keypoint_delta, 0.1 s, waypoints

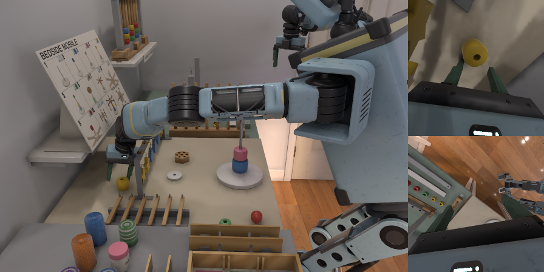R 357 331 1376, 0 100 0, 76 0 -65, 110. L -310 627 971, -28 96 1, -92 -27 -29, 55. Base. Camera 653, 0 43 90, 100 1 0

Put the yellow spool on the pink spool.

R500500500499500499501500500 L501501492512508489518501505 B500500500
